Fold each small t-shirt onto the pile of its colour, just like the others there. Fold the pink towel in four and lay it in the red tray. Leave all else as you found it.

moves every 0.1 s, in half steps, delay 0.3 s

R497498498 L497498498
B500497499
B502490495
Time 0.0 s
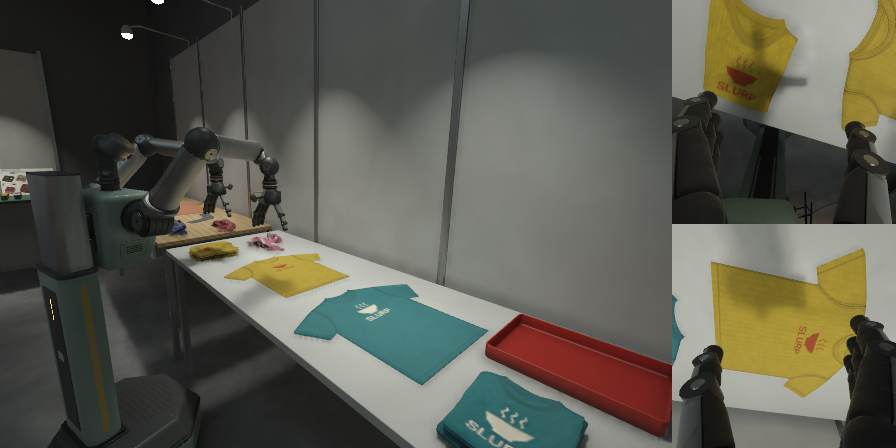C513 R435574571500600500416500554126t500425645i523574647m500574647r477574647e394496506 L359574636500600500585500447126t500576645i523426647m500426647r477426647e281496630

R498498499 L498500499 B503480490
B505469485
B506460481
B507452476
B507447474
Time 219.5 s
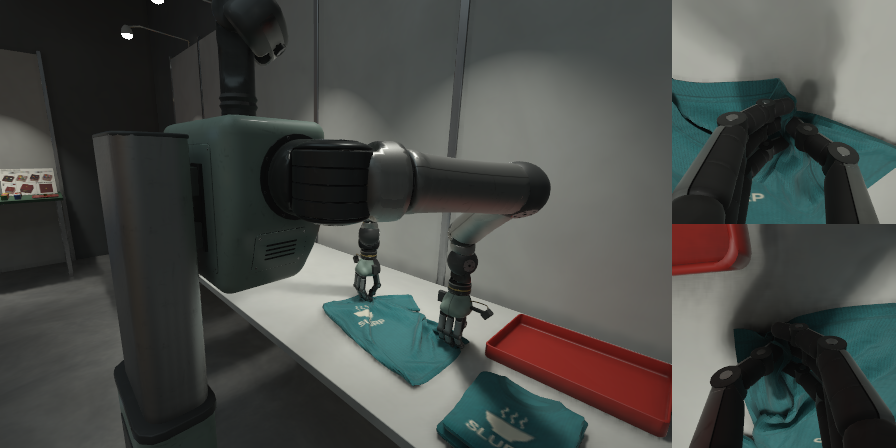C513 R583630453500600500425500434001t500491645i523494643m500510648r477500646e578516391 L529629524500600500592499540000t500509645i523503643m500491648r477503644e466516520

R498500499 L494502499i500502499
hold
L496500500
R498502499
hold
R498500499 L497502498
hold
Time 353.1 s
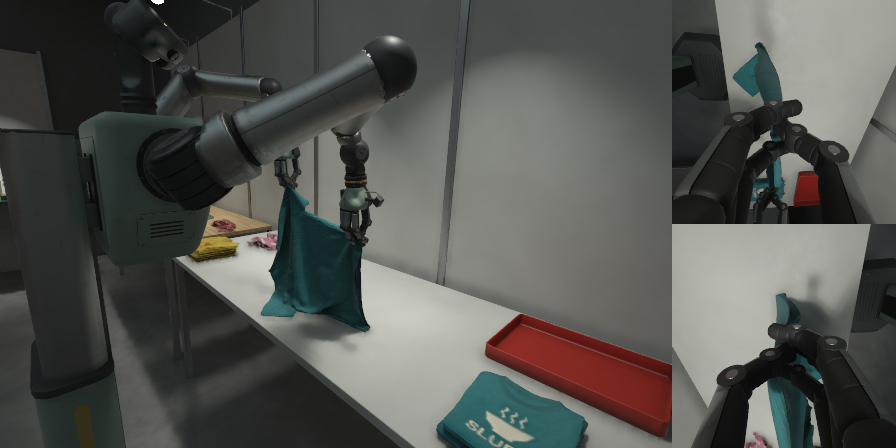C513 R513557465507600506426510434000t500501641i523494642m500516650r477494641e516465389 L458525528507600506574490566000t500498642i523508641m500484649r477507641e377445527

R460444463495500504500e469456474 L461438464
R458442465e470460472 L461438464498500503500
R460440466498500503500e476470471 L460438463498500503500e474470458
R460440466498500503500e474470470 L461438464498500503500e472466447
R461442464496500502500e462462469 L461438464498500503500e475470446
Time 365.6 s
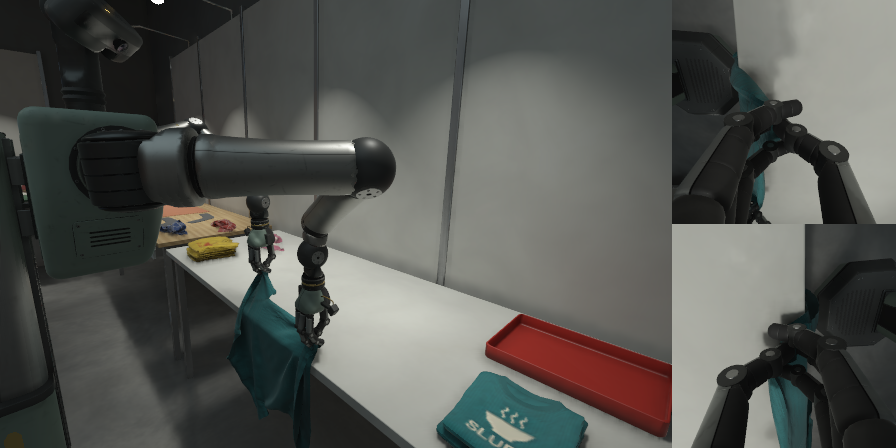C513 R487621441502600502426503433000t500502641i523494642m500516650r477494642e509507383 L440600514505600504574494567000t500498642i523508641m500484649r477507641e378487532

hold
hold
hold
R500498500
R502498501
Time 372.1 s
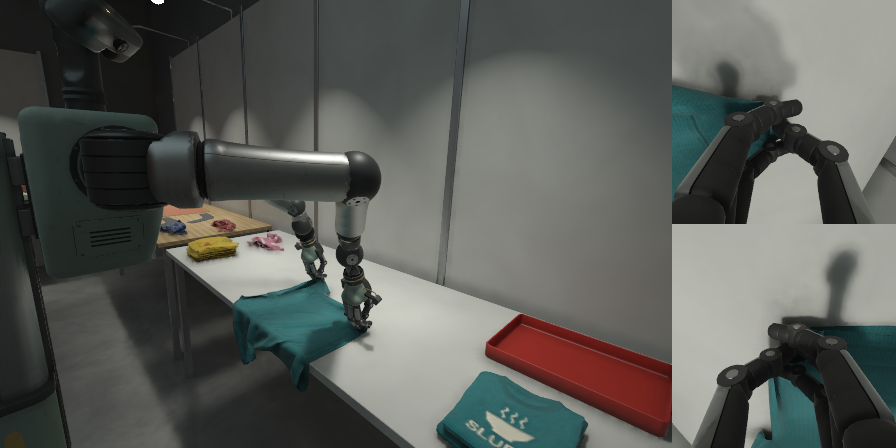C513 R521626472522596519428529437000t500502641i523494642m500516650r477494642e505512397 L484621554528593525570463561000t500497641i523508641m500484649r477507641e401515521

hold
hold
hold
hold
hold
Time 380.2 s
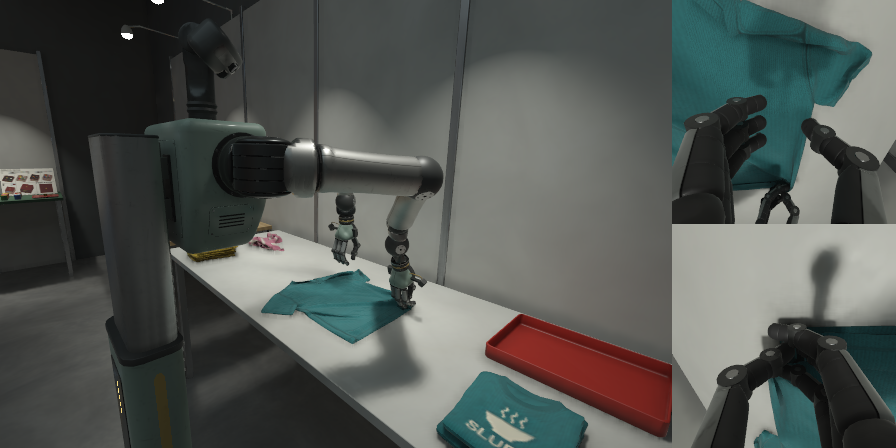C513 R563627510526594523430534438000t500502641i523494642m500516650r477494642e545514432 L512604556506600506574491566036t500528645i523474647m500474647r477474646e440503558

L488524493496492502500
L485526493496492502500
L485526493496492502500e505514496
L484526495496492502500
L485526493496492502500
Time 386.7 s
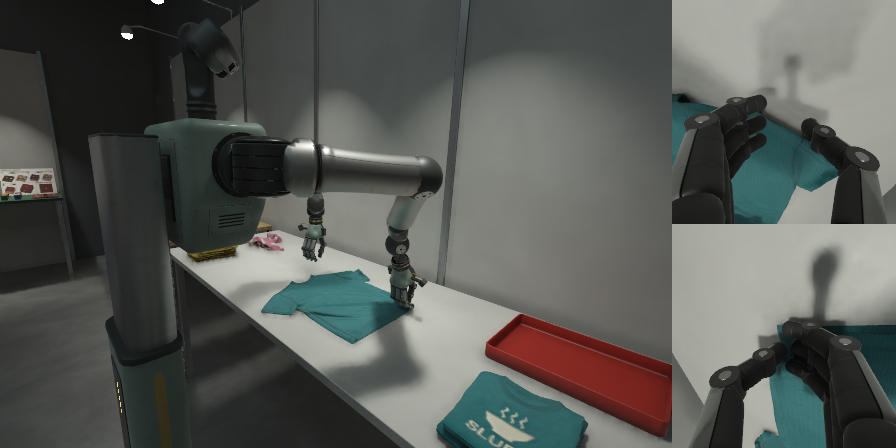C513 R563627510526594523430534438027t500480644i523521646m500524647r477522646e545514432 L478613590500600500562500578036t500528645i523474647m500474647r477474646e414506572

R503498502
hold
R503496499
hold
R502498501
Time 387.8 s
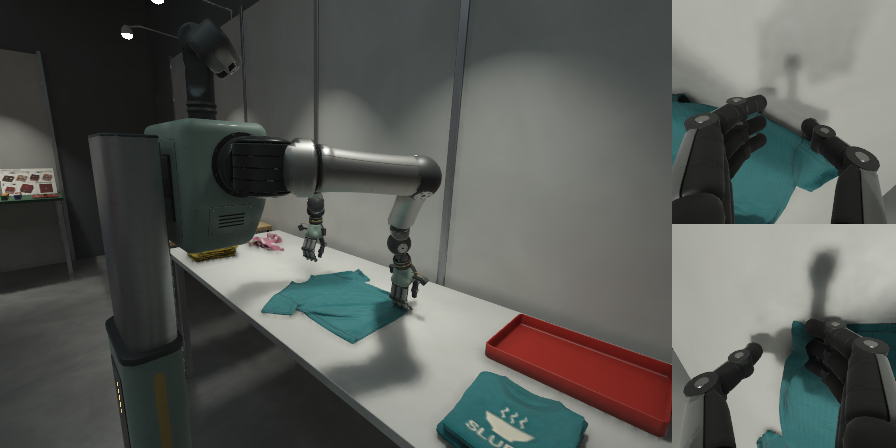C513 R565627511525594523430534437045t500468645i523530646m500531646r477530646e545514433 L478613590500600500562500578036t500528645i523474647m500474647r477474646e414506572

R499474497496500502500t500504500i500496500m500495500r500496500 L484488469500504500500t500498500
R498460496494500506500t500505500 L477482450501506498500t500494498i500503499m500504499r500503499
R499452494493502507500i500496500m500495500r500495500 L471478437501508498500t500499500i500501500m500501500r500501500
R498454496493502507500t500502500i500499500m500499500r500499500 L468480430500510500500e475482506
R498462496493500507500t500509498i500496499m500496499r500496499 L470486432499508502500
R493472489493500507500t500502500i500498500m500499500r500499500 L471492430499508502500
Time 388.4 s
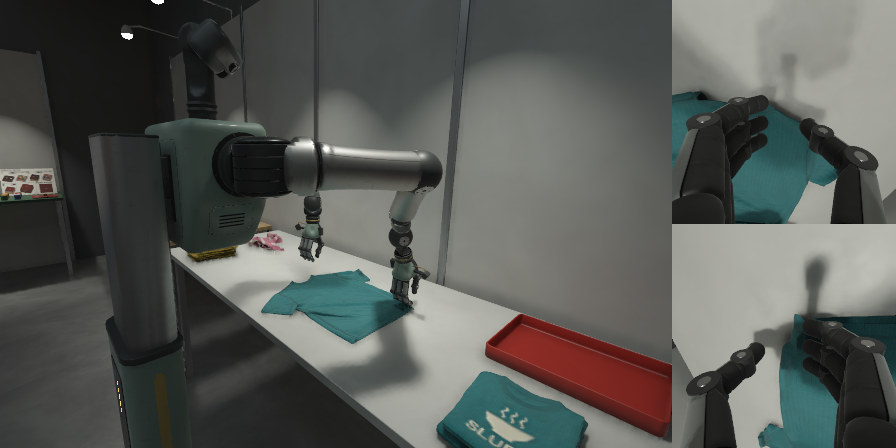C513 R565620511522596519429529436036t500472645i523526646m500526646r477526646e545509433 L474610580501600500565499576030t500524644i523476646m500477646r477476646e408504574

R487478483493500507500t500505499i500497500m500497500r500497500 L471498430500508500500
R475482472493500507500t500498501i500501501m500500501r500500501 L470498427500506500500
R461482464495500508500i500501501 L468498426500506500500
R451484453495500508500m500501500 L470498427500506500500
R445486444493500507500e508486472 L470498427499506502500
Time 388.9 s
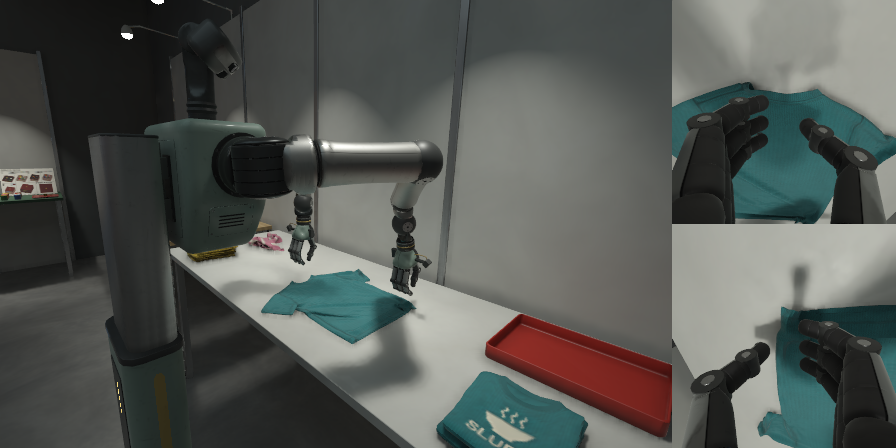C513 R561612506515598512427519435030t500476644i523524646m500523647r477523646e545505432 L465608559500600500571499570032t500526645i523476647m500476647r477476646e402502575

R439488438494500506500e507482469 L470500427499506502500
R437490439494500506500 L470500427500506500500
R435492438493500507500 L472500428500506500500e515502498
R436492441493500507500 L472498431500506500500e521496497
R439496443493500507500 L472500431500506500500
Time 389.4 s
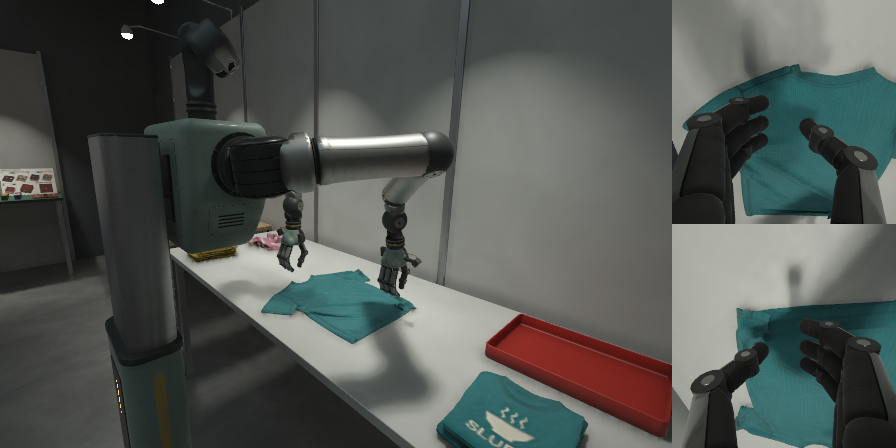C513 R547609493509599508426512434032t500475645i523524647m500524646r477524647e548500422 L458608541500600500575500567032t500526645i523476647m500476647r477476646e403503575

R443500448494500506500 L471502433500506500500
R445508452495500504500 L472508435
R447512453497500505500 L472512435499504502500
R445518452 L472520435499506502500
R445524452496500502500 L474524436
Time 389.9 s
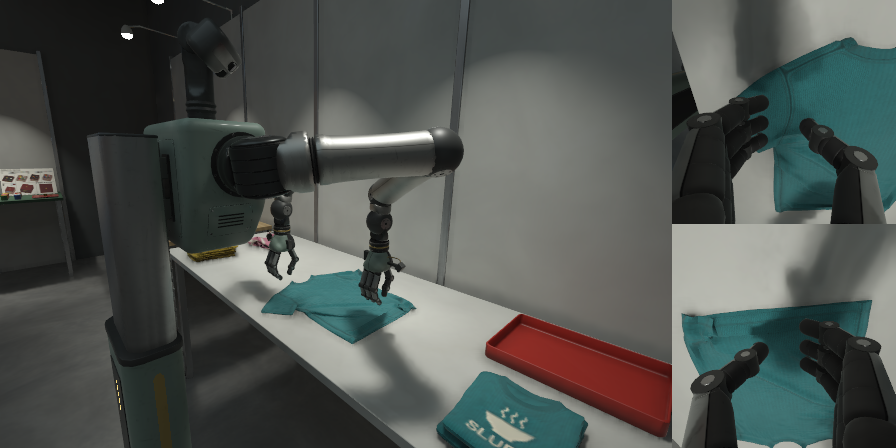C513 R530609478504600503425505434032t500475645i523524647m500524646r477524647e549500415 L451609523501600500578499563032t500526645i523476647m500476647r477476646e410504574

R445530452496500502500 L474528436500504500500
R449530454498500503500e501520498 L475530442500506500500e550534477
R456526461 L479526451e542530479
R468520473499500502500 L485518464e528524485
R481510486 L490510482498502499500e510510492
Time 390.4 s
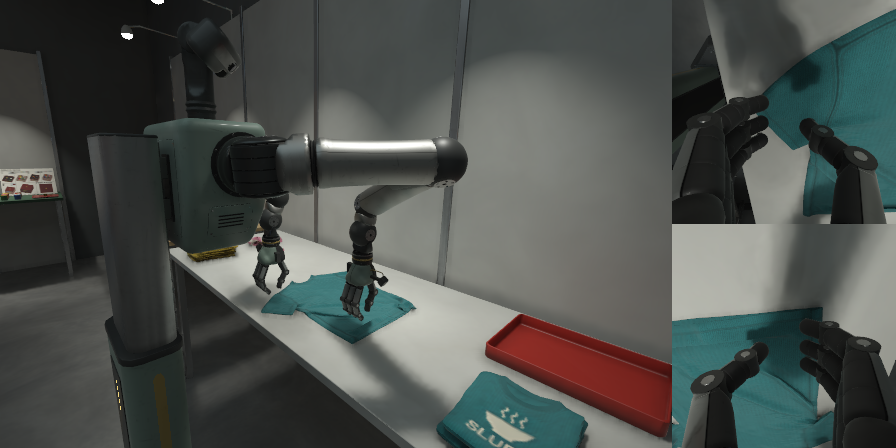C513 R516616465501600500425501434032t500475645i523524647m500524646r477524647e550506412 L444616506500600500581500559032t500526645i523476647m500476647r477476646e423513568

L496502495e498500499
Le494500501
hold
R498500499 L498500499
R497506498 L498506499
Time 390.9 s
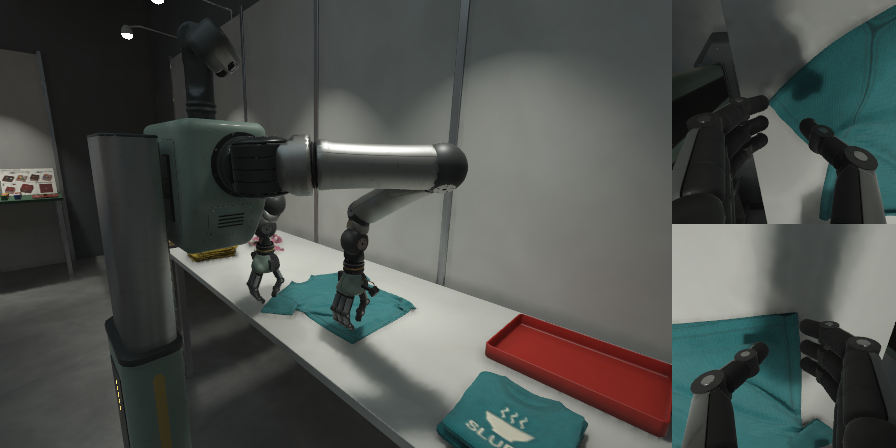C513 R512619462500600500425500434032t500475645i523524647m500524646r477524647e550508412 L442619502500600499581500558032t500526645i523476647m500476647r477476646e427516566

R497512498 L497512498
R495520497 L495520497
R495526497 L495526497502500501500
R493528496 L495530497
R493528496 L495530497
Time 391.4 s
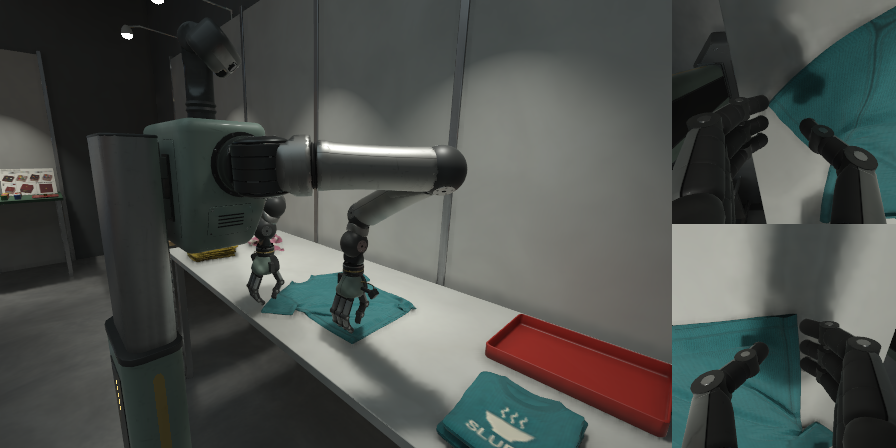C513 R511622461500600500425500434032t500475645i523524647m500524646r477524647e550510412 L442622501500600500581500558032t500526645i523476647m500476647r477476646e427518566

R495522497 L495522497
R495516497500498500500 L496516500501498498500
hold
L498502499500500500500
hold
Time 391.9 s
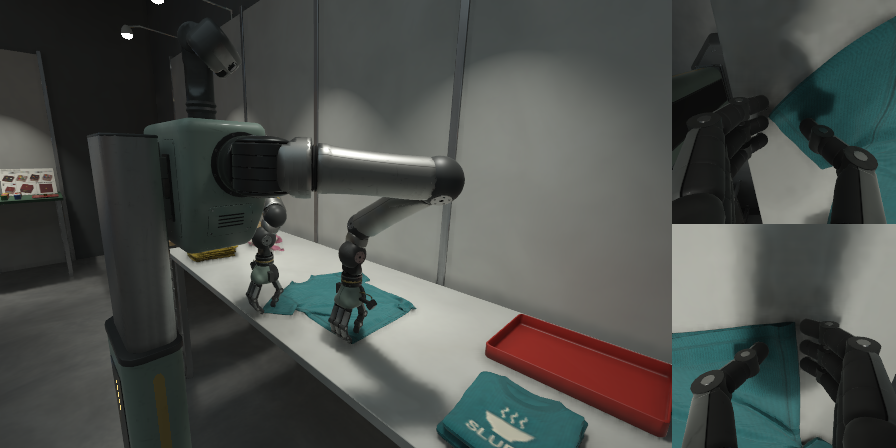C513 R510628460500600500426500433032t500475645i523524647m500524646r477524647e550514413 L441628501500600500581500559032t500526645i523476647m500476647r477476646e427524565

hold
hold
R497500501 L498500499
R497504501 L498502499
R498504499 L498504499
R498504499 L498504499
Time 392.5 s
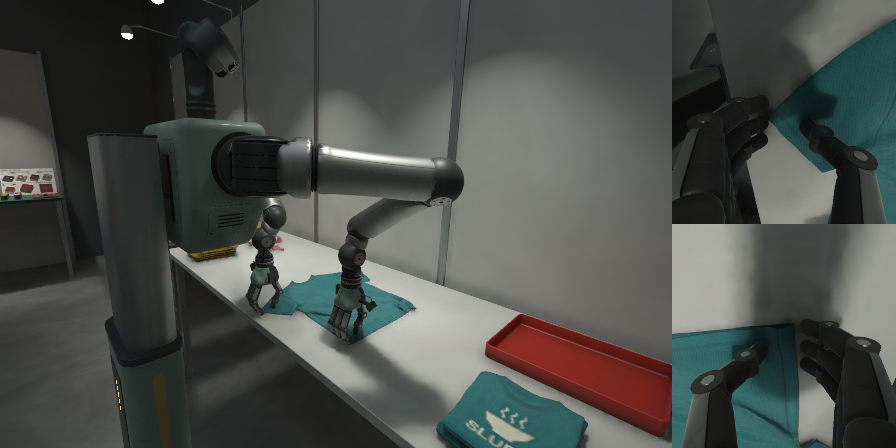C513 R510629460500600500426500433032t500475645i523524647m500524646r477524647e550515413 L441629501500600500581500558032t500526645i523476647m500476647r477476646e427525565

R498504499 L498504499
R498504499 L498504499
R498504499
hold
hold
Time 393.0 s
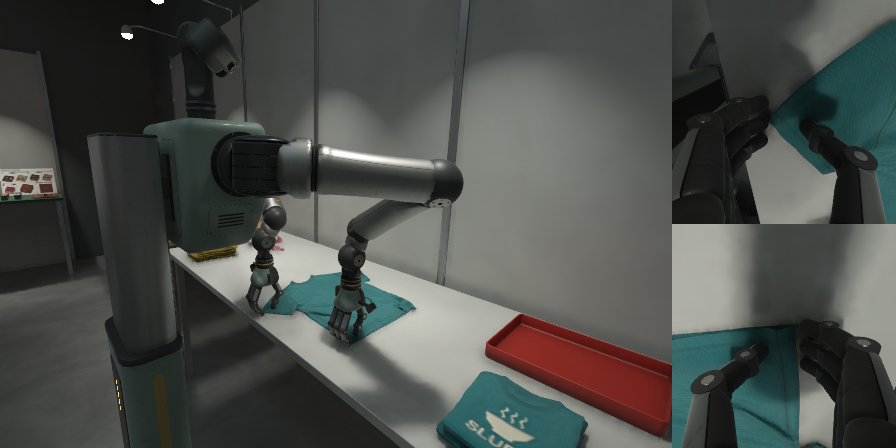C513 R510630460500600500426500433032t500475645i523524647m500524646r477524647e550516414 L441630501500600501581500559032t500525645i523476647m500476647r477476646e427525565

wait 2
Rt500502501i500496500m500497500r500496500 Lt500498501i500504500m500504500r500503500
Rt500504501i500494500m500495500r500495500 Lt500496500i500505500m500505500r500505500
Rt500504500i500494500r500495500 Li500505500m500505500
Rt500505500i500494500m500495500r500494500 L497504498t500496500i500505500m500505500r500505500
Rt500505500i500494500m500495500r500494500 Lt500496500i500505500m500505500r500505500
Ri500494500m500495500r500494500 Li500505500m500505500
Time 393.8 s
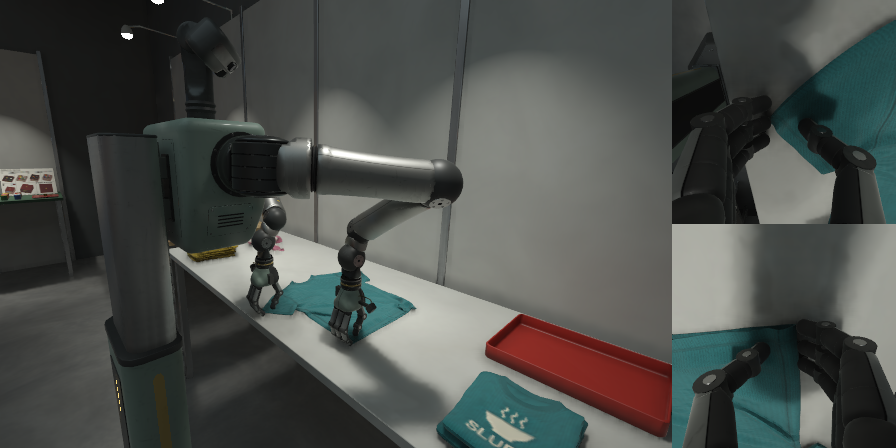C513 R510630461501600500426501433025t500477645i523520647m500520646r477520647e550516414 L442630501500600501581499559025t500523645i523480647m500480647r477480646e427525565

Rt500504500i500494500m500495500r500494500 Lt500496501i500505500m500505500r500505500
R498504496t500504500i500494499m500495500r500494499 Li500505500m500505500r500505500
Rt500504500i500494499m500495500r500494499 Lt500496501i500505500m500506500r500505500
Rt500504501i500494500m500495500r500495500 Lt500495500i500505500m500506500r500505500
Rm500495500r500496500 L496502500t500495500i500505500m500506500r500505500
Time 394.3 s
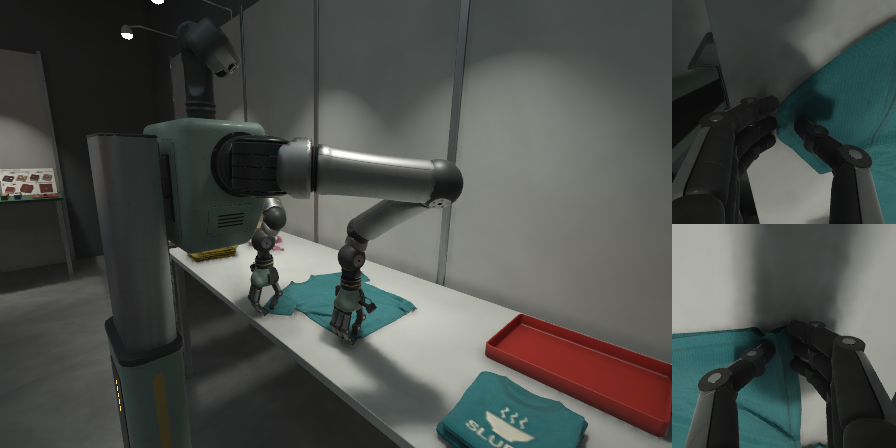C513 R510630461501600500426501433013t500483644i523511647m500513647r477511647e550516414 L442630501501600501581499559014t500519645i523487647m500487647r477486646e427525565

Rt500504501i500495500m500495500r500496500 Lt500495500i500505500m500506500r500505500
Rt500504500i500494500m500495500r500495500 Lt500495500i500506500m500506500r500505500
Rt500502500m500494500r500495500 L497504498t500495500i500506500m500506500r500505500
Rt500499500m500493499r500495500 Lt500501500i500506500m500505499r500505500
Rt500501500m500497499r500499500 Lt500500499m500503499r500505500
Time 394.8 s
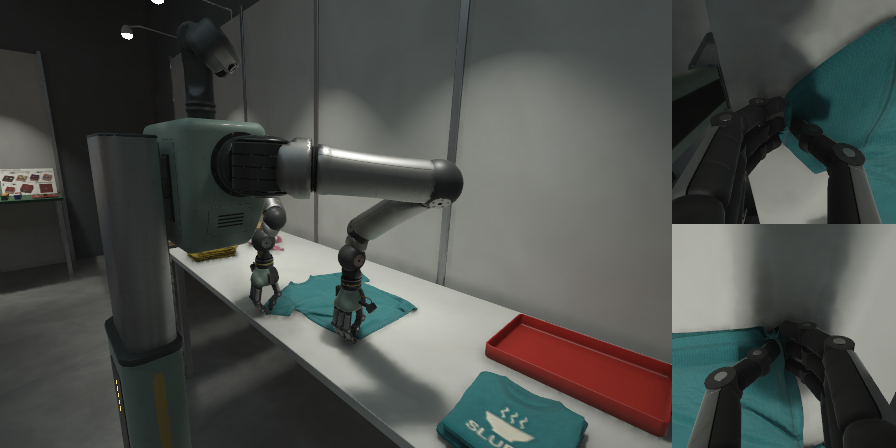C513 R510630461501600500426501433002t500488645i523504647m500508647r477505647e550516414 L441630501500600501581499558001t500513645i523494647m500495648r477493647e427525565

R498504496t500510496i500495497m500493496r500496497 L498504499t500490496i500504497m500508496r500504498
Rt500519491i500491495m500489494r500492495 Lt500481492i500507495m500512494r500507496
Rt500524488i500489494m500486493r500490494 Lt500475488i500510494m500515493r500509494
Rr500492496 Lr500507496
Rt500520489 Li500504498
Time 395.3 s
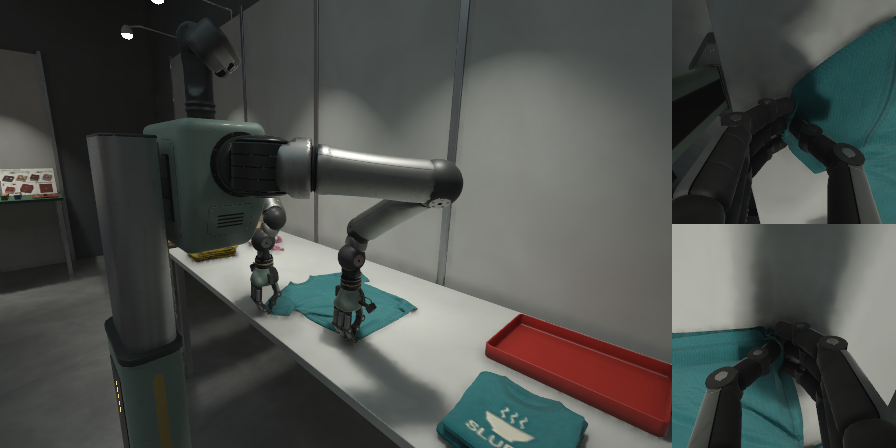C513 R510630461500600500426500433000t500489644i523497645m500507648r477499645e550516414 L441630501500600501581499558000t500513645i523502644m500495648r477501645e427525565

Rm500483493
Lm500518492
hold
hold
hold
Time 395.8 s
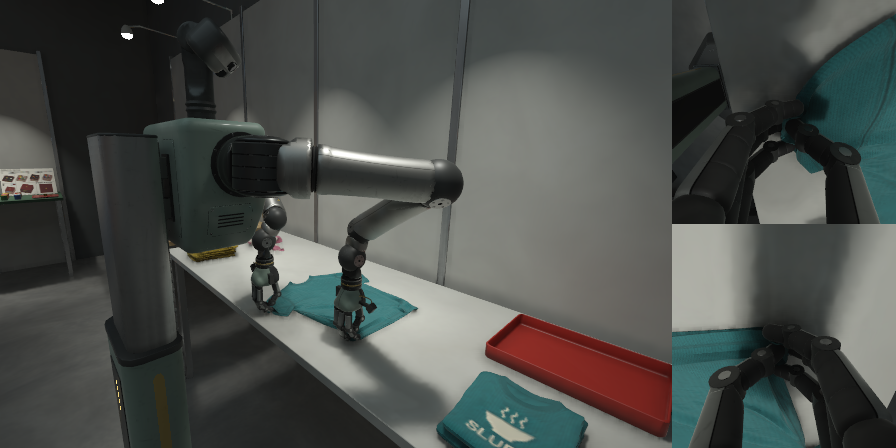C513 R510630461500600500426500433000t500492644i523489641m500509648r477492641e550516414 L442630501500600501581500559000t500510644i523509641m500493648r477507641e427525565

R497504498
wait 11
R498500499 L497496501
R500496500501500498500 L499488502
R502490501502500497500r500499500 L504478505501498498500m500520491
R503484502 L506472506i500501500
R504480505504502498500m500481492 L505470508501498498500m500522490
R504482505r500498499 L507470507502498497500
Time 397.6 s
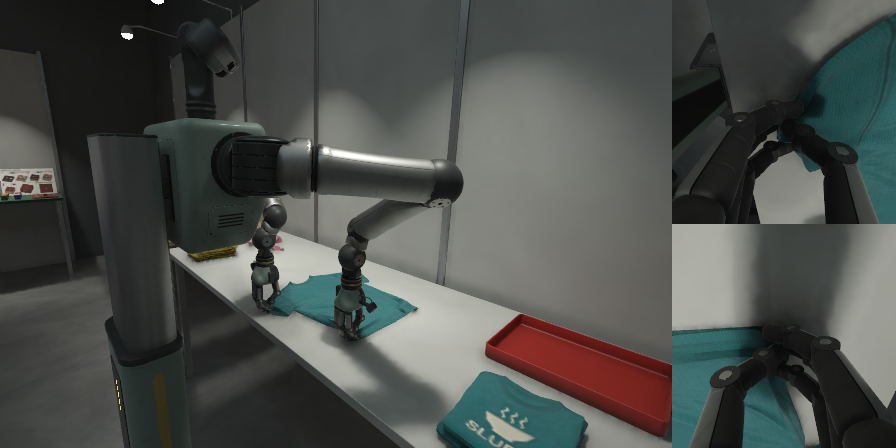C513 R511629461501600500426501433000t500495642i523489641m500510649r477492642e550515414 L442627502500600501581499559000t500505642i523509641m500491650r477507641e427523565

R506482506502500497500t500516491 L507468507502498497500t500485491
R506482506502500497500 L507470507501498498500
R504484505 L506476506
R502490501501500498500 L502482504501498498500
R500494500 L499490502
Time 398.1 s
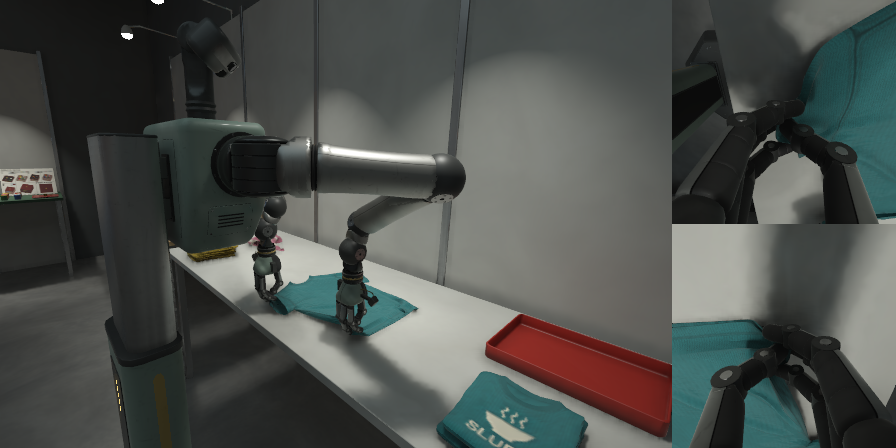C513 R513624463503600503425505434000t500495642i523489641m500511649r477492642e550512412 L445618504502600502579497561000t500504642i523510641m500490650r477507641e426517566

hold
hold
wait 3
L498500499
hold
hold
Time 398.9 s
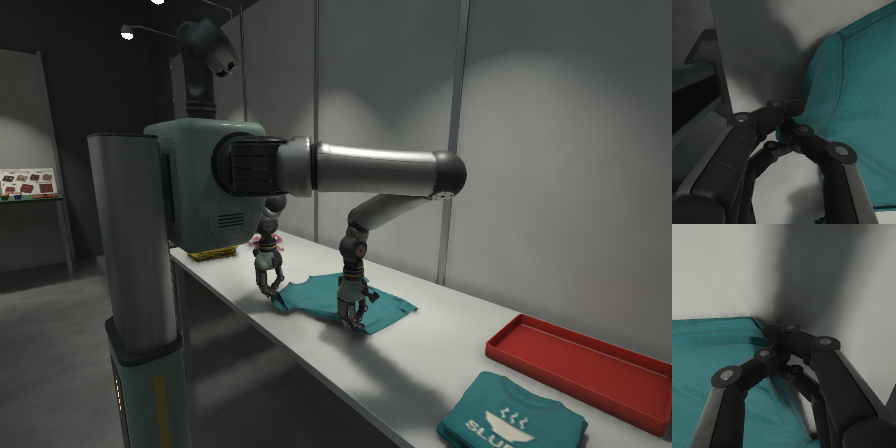C513 R513623463504600503425505434000t500496642i523489641m500511649r477492642e550511412 L445617504503600502579496561000t500504642i523510641m500490650r477507641e426515567

R499496502501500498500 L503490502
R502494504504500498500 L509480508501500498500
R506490506505500496500 L515470514502498497500
R507488507506500494500 L519462519503498495500
R507486507506500494500 L524462522506498494500
R509488508504500493500 L526468523505498496500
R509492508505500492500 L527472524504498493500e491464504
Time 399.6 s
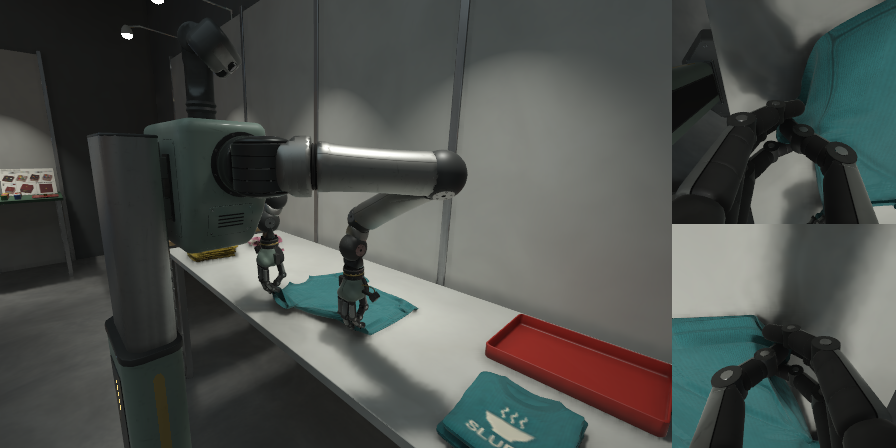C513 R514622464506600506426508434000t500496642i523489641m500511649r477492642e550510411 L448612507505600503578494562000t500504642i523510641m500490650r477507641e425509568

R509494508507500493500 L528476527504498493500e497456498
R509494508506500494500 L528480527507498493500e499458497
R509494508506500494500 L532480527507498493500e496466500
R511494509507500493500 L533482530507498493500e492476502
R511494509507500493500 L534484533507498493500
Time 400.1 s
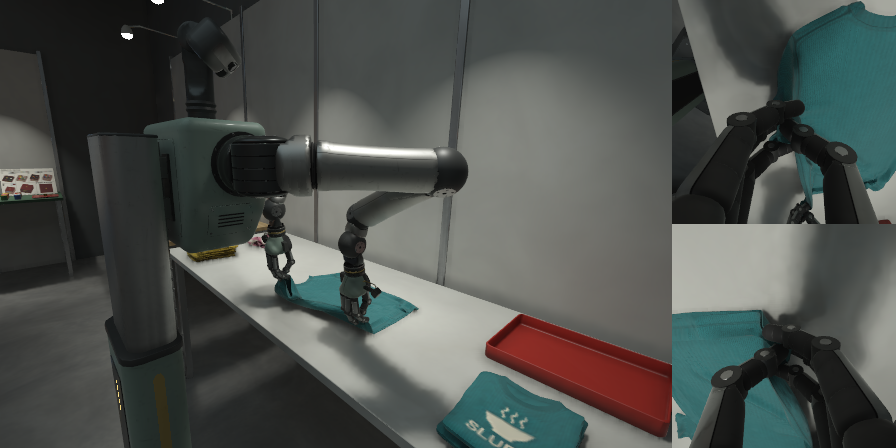C513 R518619467513599512426517435000t500496642i523489641m500511649r477492642e550510410 L457604515511599509577486563000t500504642i523510641m500490650r477507641e424499568

R511496509505500492500 L534490533508498491500
R511498509505500492500 L534494533506498490500
R511500509507500493500 L532500532506498490500
R508500510507500493500 L533504530508498491500
R509502508507500493500 L533512530508498491500
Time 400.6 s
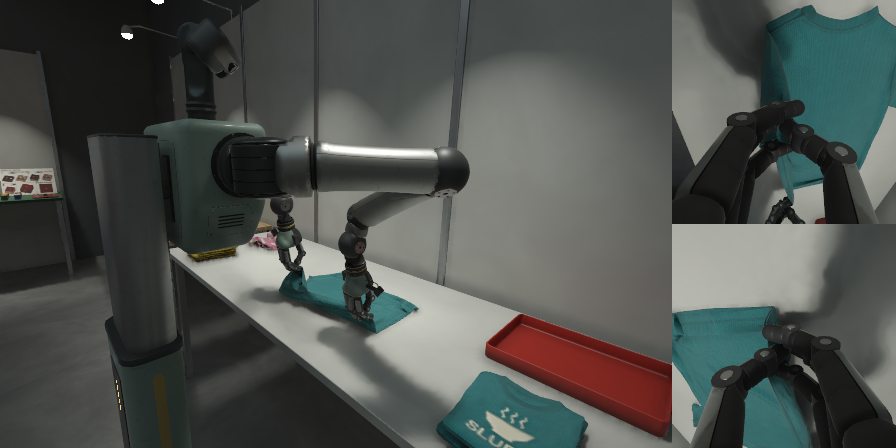C513 R521619470519597517428526436000t500496642i523489641m500511649r477492642e550510410 L467601524518597515574477563000t500504642i523510641m500490650r477507641e422495568

R509504508508500491500 L533518530508498491500
R509506508508500491500 L531522529509498489500
R506506509508500491500e499504506 L531522526509500489500
R506508509508500491500e500506504 L526524526508500491500e502530501
R506508506507500493500 L525526525508500491500
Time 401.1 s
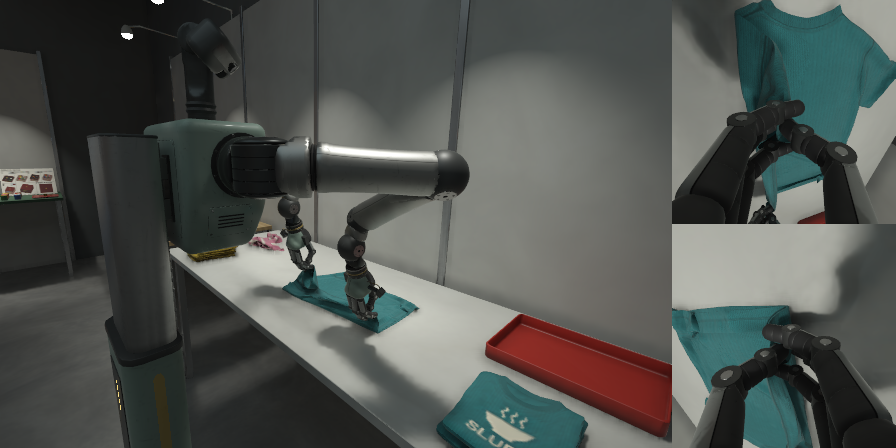C513 R524619472526594523430535437000t500496642i523489641m500511649r477492642e550512409 L475604532525594522571467562000t500504642i523510641m500490650r477507641e422499568

R506508506507500493500 L522530521508500491500
R505508508507500493500 L522532518506500490500
R504510505507500493500 L519536519505500492500
R504512505507500493500e498528485 L518538521507500493500
R504514505507500493500e497534479 L518542516507500493500
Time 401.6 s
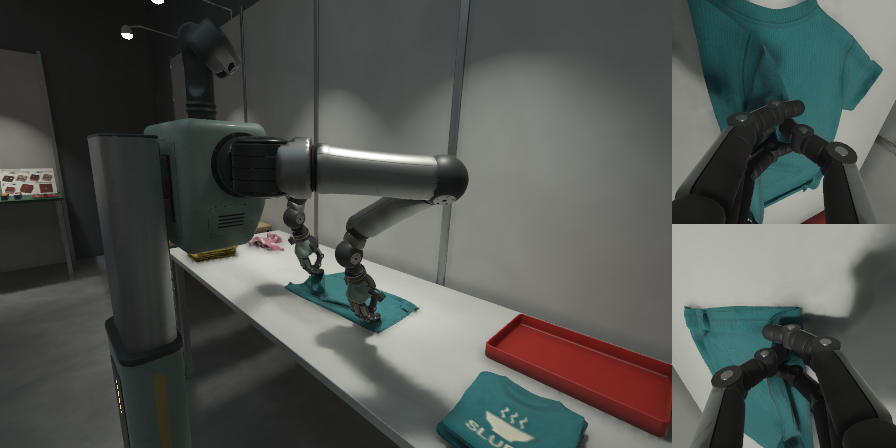C513 R527622475533590529433544440000t500496642i523489641m500511649r477492642e550514410 L484612539533590529567456559000t500504642i523510641m500490650r477507641e423507569

R504514505507500493500e497530482 L516544512505500492500
R502510504506500494500 L510538511504500493500
R499506502505500496500 L505526508503500495500
R498502499 L501512503502500497500
L500502500
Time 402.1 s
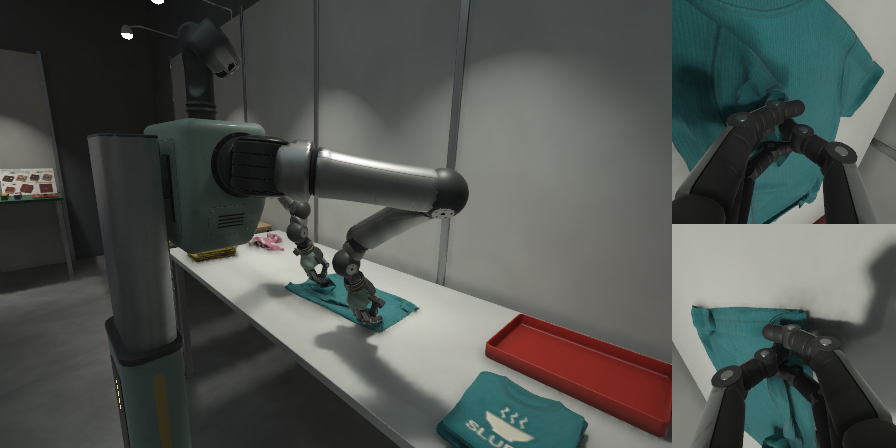C513 R529626476539586534436552443000t500496642i523489641m500511649r477491641e550521406 L488624544538586534564449557000t500504642i523510641m500490650r477507641e423515568

hold
hold
hold
hold
R497498501
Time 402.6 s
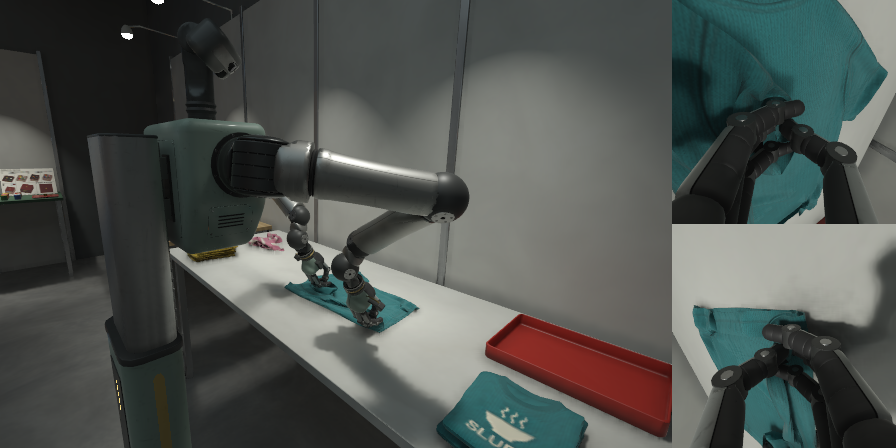C513 R529626476539585535436553444000t500496642i523489641m500511649r477491641e550521405 L489625545539585535563447557000t500504642i523510641m500490650r477507641e424517568

R498498503
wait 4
R502498501 L500500500
R504498505501500498500 L503500502501500498500
R509498508 L506500506
R513500510501500498500 L507500507501500498500
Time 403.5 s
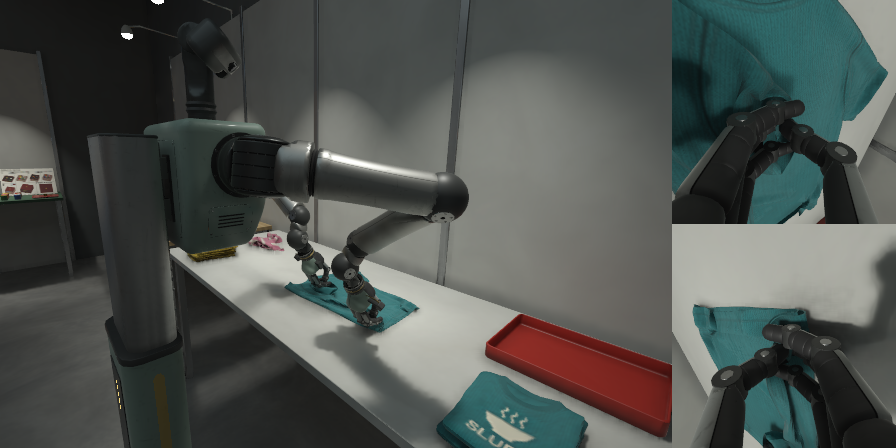C513 R529626477540585535437553444000t500496642i523489641m500511649r477491641e550521406 L489626545540585535563447556000t500504642i523510641m500490650r477507641e424517568

R513498513502500497500 L507500507501500498500
R513498513 L507500507502500497500
R513500513 L506500509
R513500513501500498500 L506500509503500499500
R511498509 L506500506501500498500
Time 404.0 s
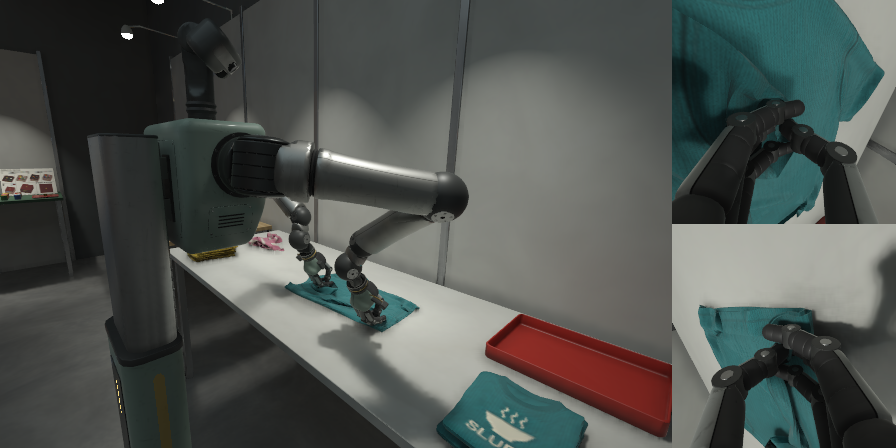C513 R532626480541584536437555444000t500496642i523489641m500511649r477491641e550521406 L492626547541584536562445556000t500504642i523510641m500490650r477507641e424517568

R506498506501500498500 L505500503501500498500
R502498501
hold
R498498499
hold
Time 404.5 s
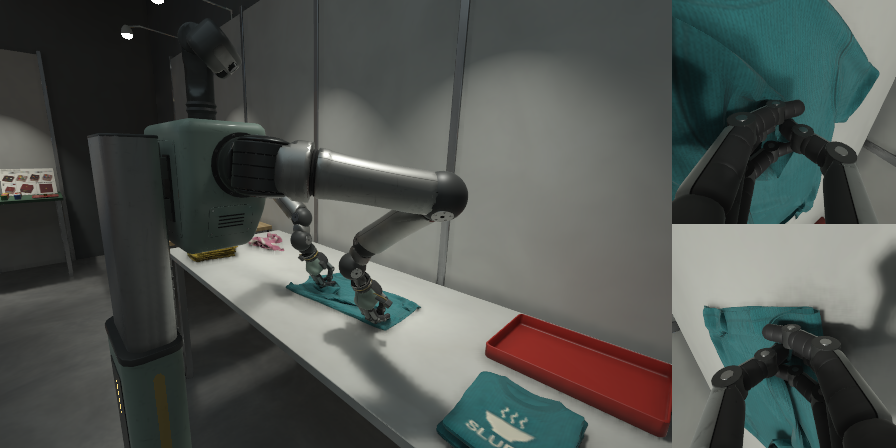C513 R535627482542583537438556445000t500496642i523489641m500511649r477491641e550521407 L493626548542583537562444555000t500504642i523510641m500490650r477507641e424518568

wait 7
Rt500514492i500501501r500499500 L500498500t500486492i500499500m500522490
R500498500t500504497i500511504m500491495r500510503 Lt500497497i500489503m500510494r500490503
R501498503t500485502i500529506m500509498r500522505 L500498500t500516502i500471506m500490498r500473506
R501498503t500476503i500532505m500515498r500534505 L501496503t500524503i500467505m500483498r500469505
R501496503t500472503i500531502m500515498r500526502 L501496503t500529504m500484498
R502496501m500515500r500516501 L501496503t500520502i500483501m500485499r500483501
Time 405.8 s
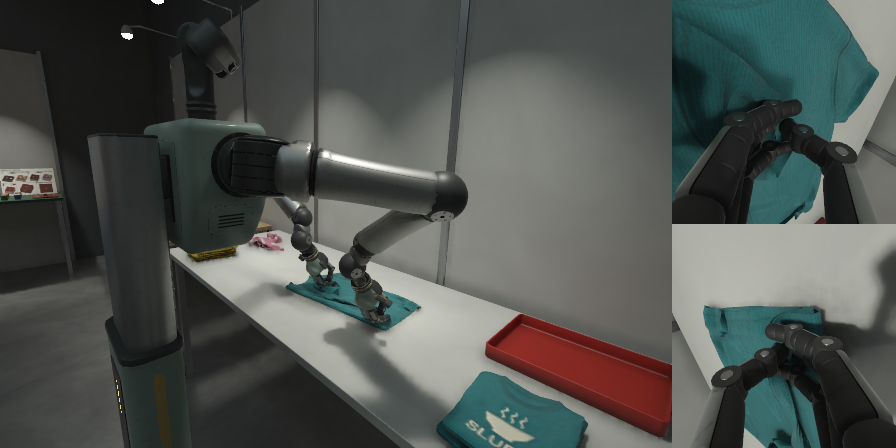C513 R536626482542583537438556445005t500491642i523506645m500514647r477505645e550521407 L494626549542583537562444555005t500510642i523493645m500487648r477492645e424518568

R502496501502498501500t500489500i500511500m500509500r500511500 L502496501t500510501i500487500r500490500
R502498501i500506500 L502496501i500489500
Ri500505501m500504500 L500498500t500501500i500491500m500496500
R501498503i500505501r500504500 L499498502i500492500m500497500
Ri500505501m500503500 L501498503r500499500
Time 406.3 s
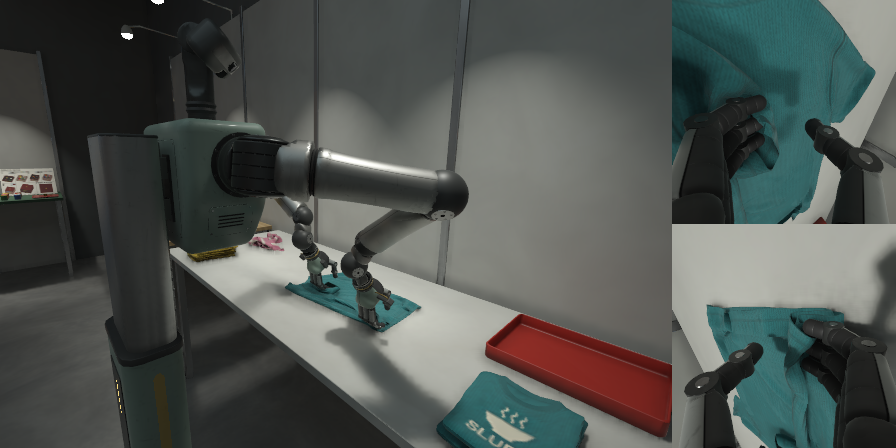C513 R536626483541583538438556445044t500468645i523529646m500529647r477528647e550520406 L494625549542583537562444555044t500532645i523471646m500470647r477471647e424517568

Rr500503500
Li500496501
hold
Ri500504500r500502500 Li500497501
hold
R500498500i500504501 L498498499i500498501m500501500
R500488500498500503500 L499486502497500501500e500486500
R502472501494502506500 L501472503495500504500
R505458503490502508500m500499500 L501458506492500509500i500499501m500501500
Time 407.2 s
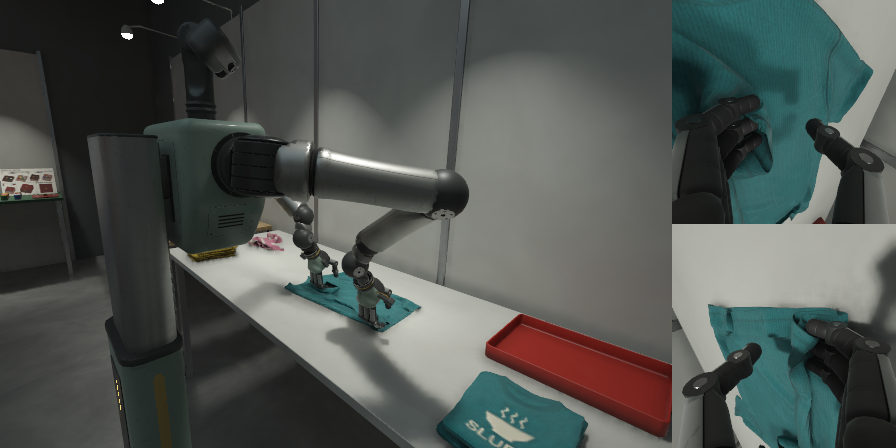C513 R537626484541583538438556445047t500467645i523531646m500532646r477531646e550520406 L495625550542583537562444555047t500532645i523467646m500467647r477469647e424517568

R506450506488500511500i500498499r500499500 L502452508489500514500i500502500
R508452505486500515500 L506450513485500517500i500503500
R511458505482502517500 L507454516484500518500i500503499
R513464506481502519500i500498500 L508460517483500520500
R514468508483500520500e499466521 L509464520483500520500
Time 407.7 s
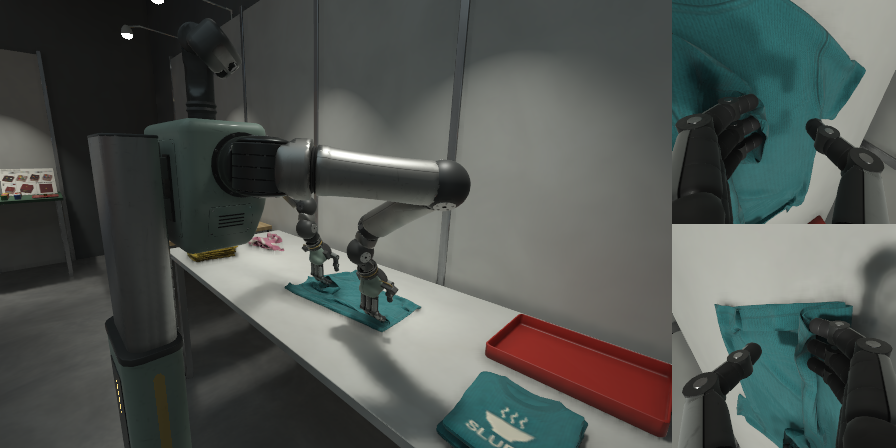C513 R538616485533590530433544440047t500467645i523533646m500532646r477532646e550512407 L496615552533590529567456560046t500532645i523467647m500468647r477469647e423508569

R515474510483500520500 L510468522483500520500
R516478508483500520500 L511474524484500518500
R513484506485500517500 L508480521486500515500
R508492505489500510500 L507486516489500510500
R502496504495500504500 L502494508494500506500
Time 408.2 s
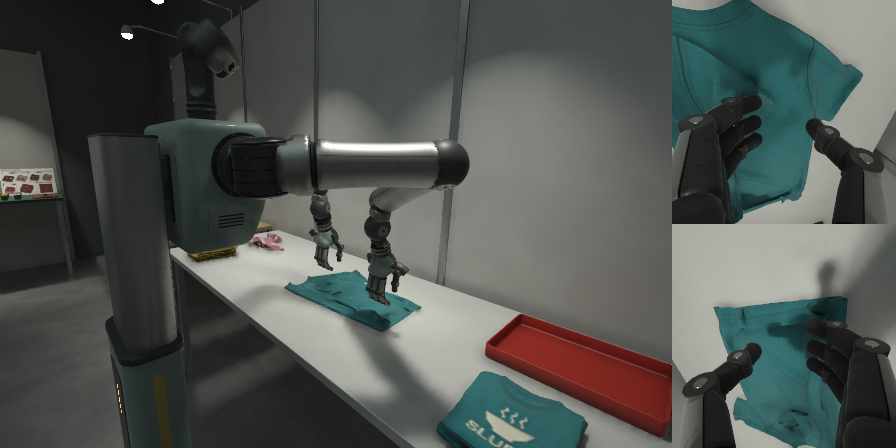C513 R542609486518597516427523435047t500467645i523531646m500532646r477531646e550505412 L498607557518597516573476565046t500532645i523469646m500469647r477469647e424502568

R500498500499500502500
hold
hold
hold
hold
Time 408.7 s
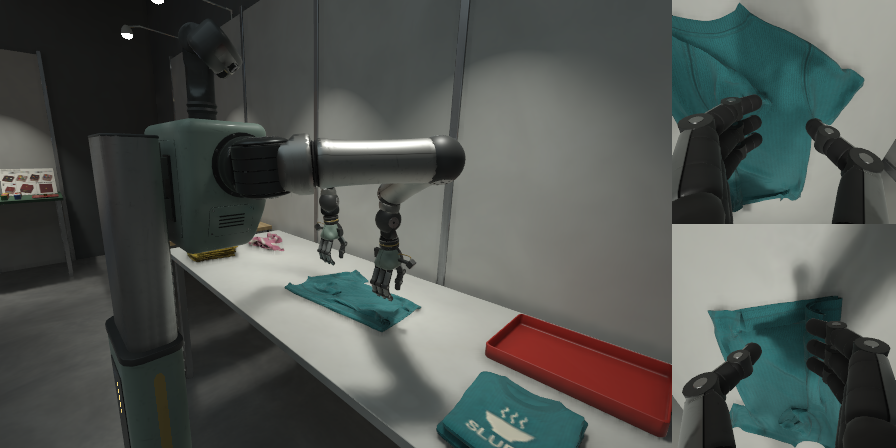C513 R544607487511599509426514434047t500467645i523531646m500532646r477531646e550504415 L499605560511599509574486566046t500532645i523469646m500469647r477469647e426501567

R495502497499500502500 L494502494499500502500
R491504492498500503500 L490508486498500503500
R487510487495500504500 L487514480497500505500
R486514484495500504500 L484518476495500504500
R486518484494500506500 L484522476494500506500e514508492
R487518487494500506500 L486524477496500507500e518510490
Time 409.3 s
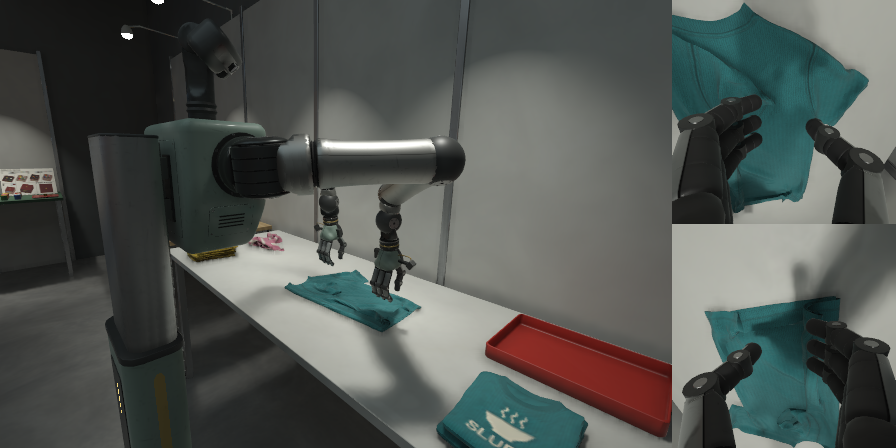C513 R543608486509599508426512434047t500467645i523531646m500532646r477531646e550505415 L498606558509599508574488566046t500532645i523469646m500469647r477469647e427502566

R487520490494500506500 L488524478496500507500
R487522490496500507500 L486526482494500506500
R489522491496500507500 L488526485494500506500
R489524491494500506500 L490526486494500506500
R489528491 L490532486
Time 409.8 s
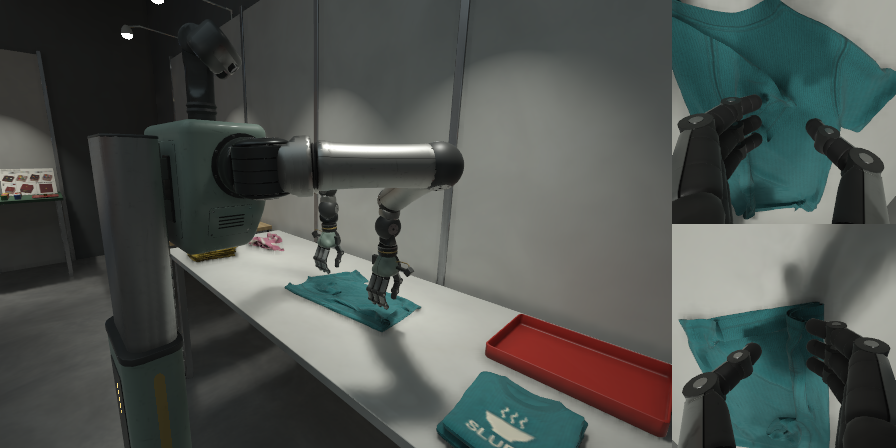C513 R540614483504600503425504434047t500467645i523531646m500532646r477531646e550508416 L495613552503600503575495566046t500532645i523469646m500469647r477469647e429505565

R491532492 L490536489
R493532493 L492534490
R492530495 L494530494
R498518499 L500520500
R506508506 L506508506
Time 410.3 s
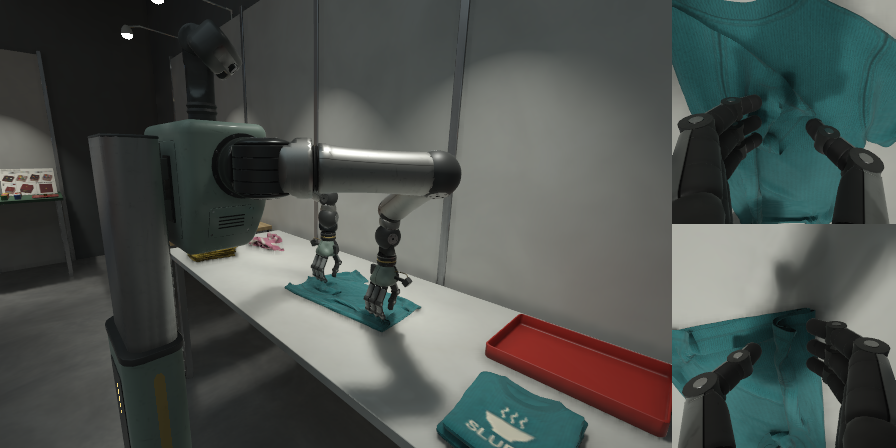C513 R538622480500600500425500433047t500467645i523531646m500532646r477531646e549513418 L492622548500600500575500566046t500532645i523469646m500469647r477469647e431511564

R515502514e496498521 L517500515
R521500520 L524500522
R526498526 L530500528
R527500524 L530500528
R526500523 L529498525
